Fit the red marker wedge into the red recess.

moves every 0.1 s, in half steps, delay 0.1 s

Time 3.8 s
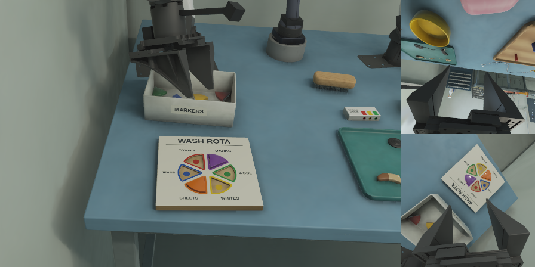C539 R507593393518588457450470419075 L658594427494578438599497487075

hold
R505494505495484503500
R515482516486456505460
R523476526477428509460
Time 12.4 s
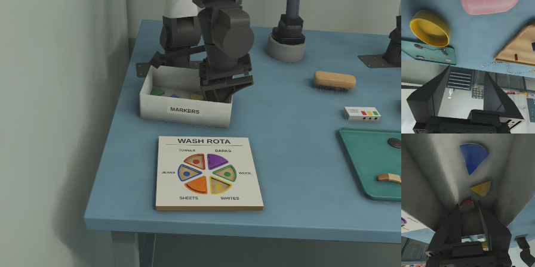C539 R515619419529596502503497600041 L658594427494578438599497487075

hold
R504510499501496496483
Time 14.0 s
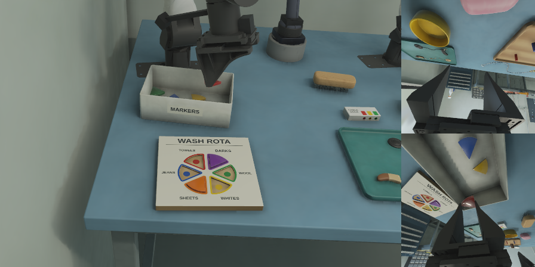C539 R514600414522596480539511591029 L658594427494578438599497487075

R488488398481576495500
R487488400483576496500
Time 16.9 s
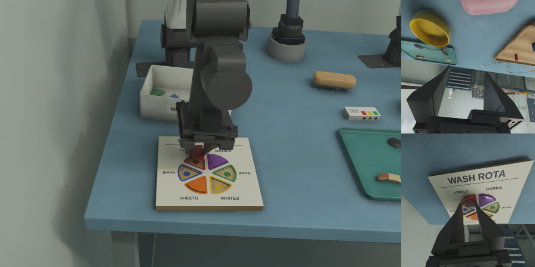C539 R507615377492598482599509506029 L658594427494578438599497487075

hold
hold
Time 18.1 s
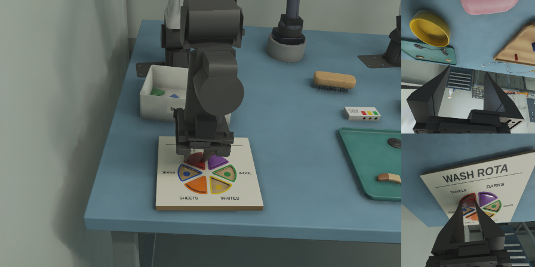C539 R507617375496598480600505504029 L658594427494578438599497487075

R502524500
hold
hold
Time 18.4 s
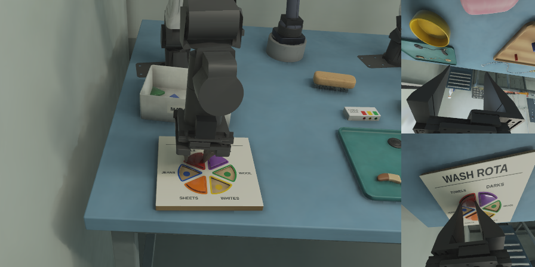C539 R507617375496598480600505503029 L658594427494578438599497487075

hold
hold
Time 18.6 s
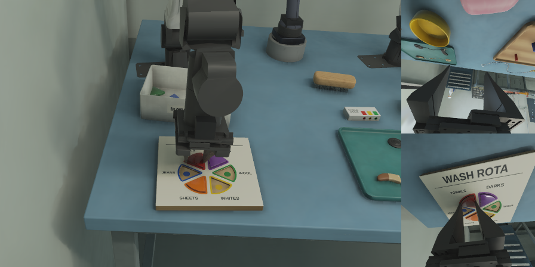C539 R507617375496598480600504503029 L658594427494578438599497487075

R502522500501502496510
R502522500501502496509
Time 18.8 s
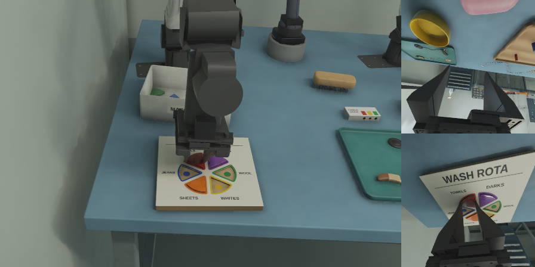C539 R507617375496598480600504503030 L658594427494578438599497487075

hold
hold
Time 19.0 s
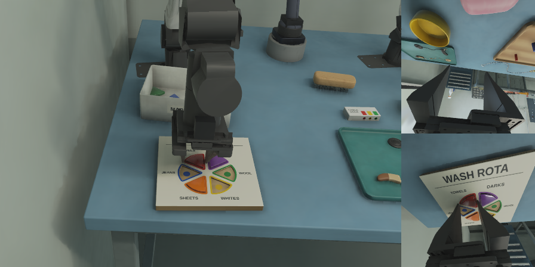C539 R507617375497598480600504503038 L658594427494578438599497487075

R502504500500502498500
R502476500499502498500
R502450507495502495500
R500432516487500493500
R500406527476498488500
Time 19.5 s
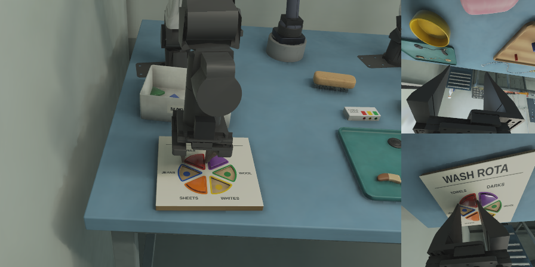C539 R507617375497598480600504503038 L658594427494578438599497487075

R498378534464498485500
R495372546459496484537
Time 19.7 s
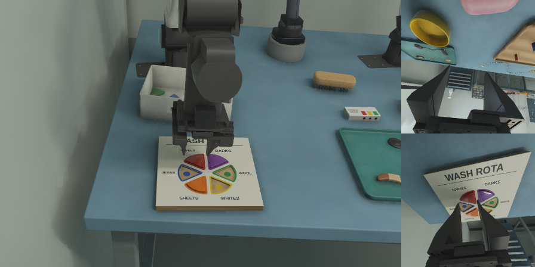C539 R507611376499597475600502503038 L658594427494578438599497487075

R493380556461496484500
R491400553468494488500
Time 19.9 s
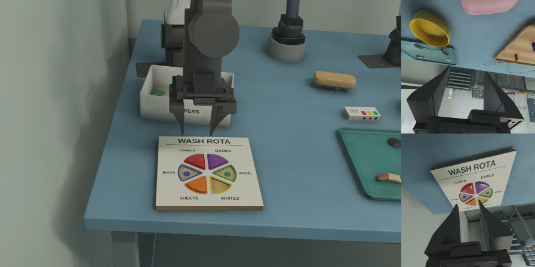C539 R507601378502594465600499503055 L658594427494578438599497487075

R491424547476496490500
R493450537485496494500
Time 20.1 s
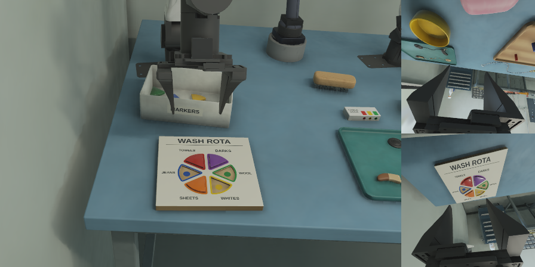C539 R506593381504590456600497504075 L658594427494578438599497487075

hold
hold
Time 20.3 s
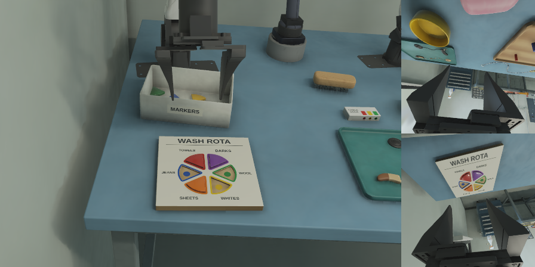C539 R506589382506587451600496505075 L658594427494578438599497487075

hold
hold
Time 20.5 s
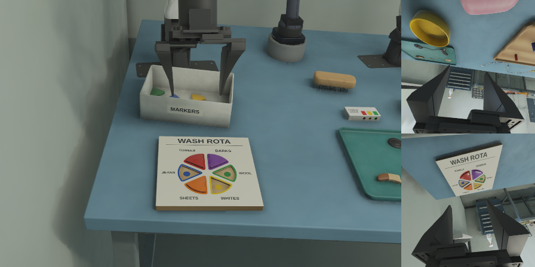C539 R506588383506587450600496505075 L658594427494578438599497487075

R496506517
hold
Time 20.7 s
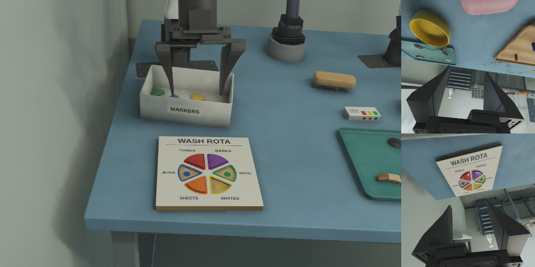C539 R506588383506587450600496505075 L658594427494578438599497487075

hold
hold
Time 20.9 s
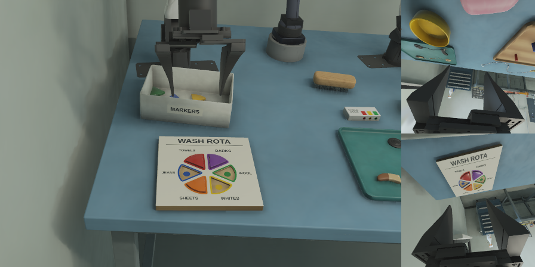C539 R506588383506587451600496505075 L658594427494578438599497487075

R496506516
hold
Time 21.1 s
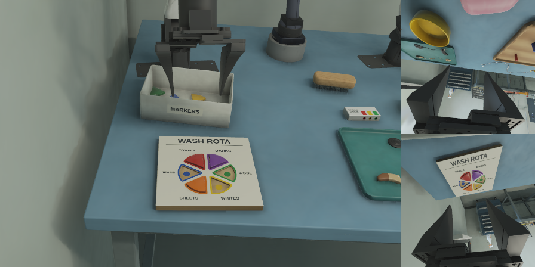C539 R506588383506587451600496505075 L658594427494578438599497487075

hold
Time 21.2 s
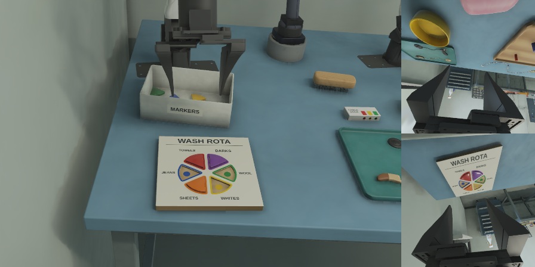C539 R506588383506587451600496505075 L658594427494578438599497487075

hold
hold
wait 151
done
